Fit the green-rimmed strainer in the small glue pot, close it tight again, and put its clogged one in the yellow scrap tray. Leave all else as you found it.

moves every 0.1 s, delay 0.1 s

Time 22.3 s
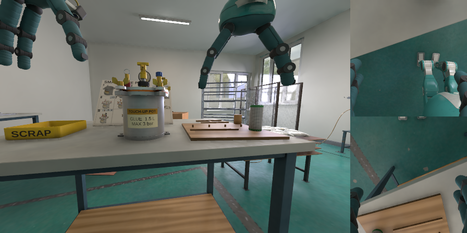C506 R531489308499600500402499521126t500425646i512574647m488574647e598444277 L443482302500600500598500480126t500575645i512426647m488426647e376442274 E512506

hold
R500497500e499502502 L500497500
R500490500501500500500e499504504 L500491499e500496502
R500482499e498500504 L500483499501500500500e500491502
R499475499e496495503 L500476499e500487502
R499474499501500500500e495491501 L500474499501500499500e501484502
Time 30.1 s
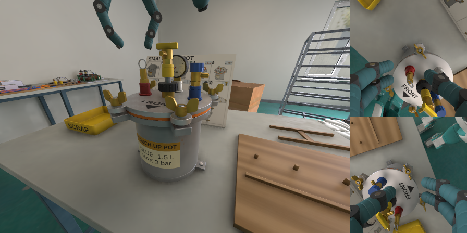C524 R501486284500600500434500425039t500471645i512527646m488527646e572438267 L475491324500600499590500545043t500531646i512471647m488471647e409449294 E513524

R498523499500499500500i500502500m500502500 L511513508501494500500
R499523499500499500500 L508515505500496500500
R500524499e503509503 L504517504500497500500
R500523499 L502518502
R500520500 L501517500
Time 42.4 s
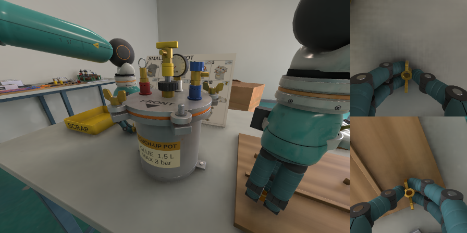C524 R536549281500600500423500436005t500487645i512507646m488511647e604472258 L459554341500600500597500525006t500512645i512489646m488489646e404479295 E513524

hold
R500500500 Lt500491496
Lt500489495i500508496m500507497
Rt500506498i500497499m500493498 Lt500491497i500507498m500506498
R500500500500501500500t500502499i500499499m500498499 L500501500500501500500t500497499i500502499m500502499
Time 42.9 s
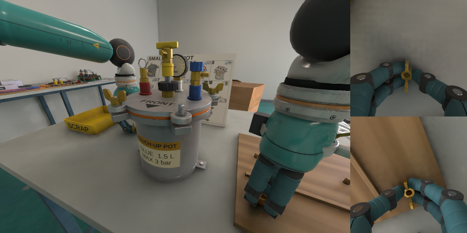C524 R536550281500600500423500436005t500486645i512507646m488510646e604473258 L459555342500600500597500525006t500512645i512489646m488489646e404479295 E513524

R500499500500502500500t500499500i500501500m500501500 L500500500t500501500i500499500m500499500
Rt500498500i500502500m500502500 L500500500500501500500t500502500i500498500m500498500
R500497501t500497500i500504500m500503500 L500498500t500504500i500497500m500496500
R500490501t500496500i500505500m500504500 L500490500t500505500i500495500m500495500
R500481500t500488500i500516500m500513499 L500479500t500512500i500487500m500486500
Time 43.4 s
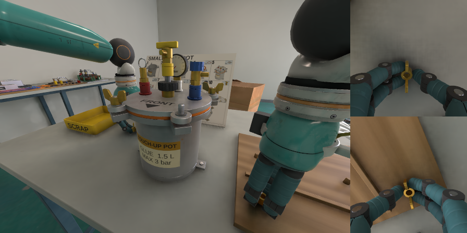C524 R536550280500600500422500438010t500484645i512509646m488513647e604473258 L459554341500600500597500524010t500514646i512487646m488488646e404479295 E513524

R499469501500499500500t500485500i500520501m500516500 L500466499t500515500i500484500m500484500
R499459503500497500500t500489500 L500456498
R497449507500492500500t500494500i500510500 L501447495500501501500
R494444512500487500500 L502441490500502501500
R490445520500479500500e486470506 L504439484499503500500e496469496
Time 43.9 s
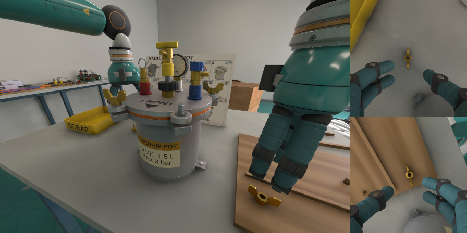C524 R535532282500600500426500433042t500470646i512528647m488528647e605463257 L460535340500600501597500523042t500530646i512471646m488471647e402470294 E513524

R487450526499472500500e480474510 L505441480499503500500e496469495
R484457532499466500500 L506445473500504500500
R482464536500461500500 L508449467500505500500
R481472538500458500500 L510454461499506501500
R481480538501458500500 L511462457499507501500
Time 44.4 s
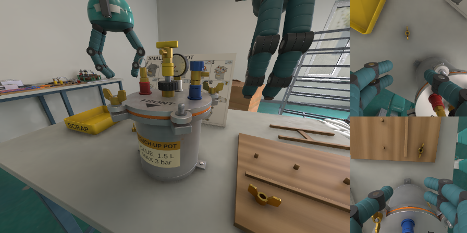C524 R528506296500600500471499404044t500469646i512530646m488529647e594452263 L463504328501600501599499517044t500531646i512470646m488470647e399455291 E513524

R483489534501463500500 L512473455499507500500
R487496528501469500500e475500511 L512483455500507500500
R491504519501478500500 L511495459500506500500
R494509511501486500500 L510504464499505500500
R497509505 L509514471499504500500
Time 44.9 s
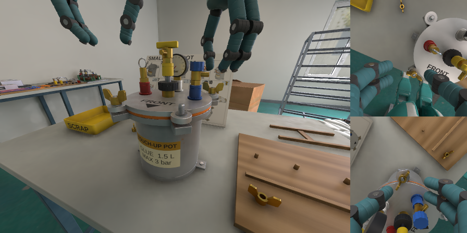C524 R520501312500600500531500405044t500469646i512530646m488529647e580452269 L470491305500600501600500504044t500531646i512470646m488470647e399448289 E513524

L506520479499504500500
R500500501500500500500 L504524488
L502524494
R500500500 L501516498
hold
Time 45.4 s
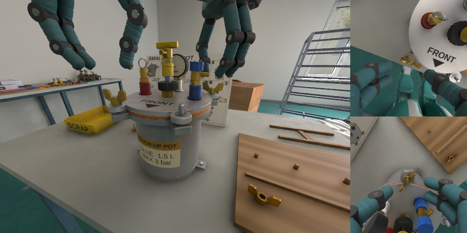C524 R519503314500600500536500407044t500469646i512530646m488529647e578454270 L473501295500600500600500499044t500531646i512470646m488470647e400451290 E513524

hold
hold
R504500488 L492502505
R509501477 L485505510e487500492
R510505476 L484509511
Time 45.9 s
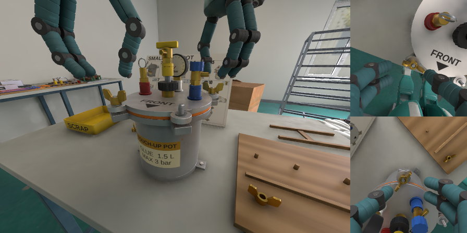C524 R520503310500600500536500407044t500469646i512530646m488529647e580453270 L471503296500600500600500499044t500531646i512470646m488470647e398452290 E513524

R508510480 L487512509
R506514486 L490515507
R505514491 L493516505
R506512497 L493513501
R508508502 L491508496
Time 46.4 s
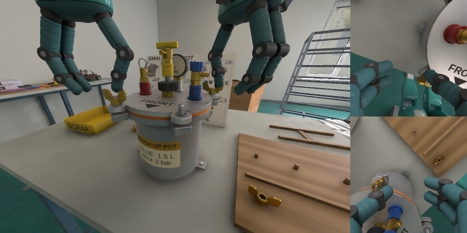C524 R524509302500600500536500407044t500469646i512530646m488529647e588456266 L465511300500600500600500499044t500531646i512470646m488470647e393455287 E513524

R510504509 L490503490
R510502516 L491501484
R504501522 L498501479
R493500523t500497500 L508501477
R482500516e478497510 L518500483
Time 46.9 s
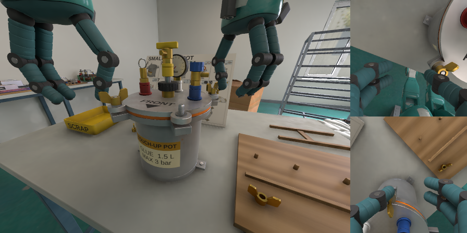C524 R527510309500600500536500407041t500472645i512530646m488529647e589458267 L462512293500600500600500500043t500530645i512470646m488470647e388455284 E513524

R476500506t500496501 L524500494
R477500492t500496501 L523499508t500503500
R483499482 L518499518t500504500
R494499476 L506499523t500505501
R506500476 L493500523e494497496
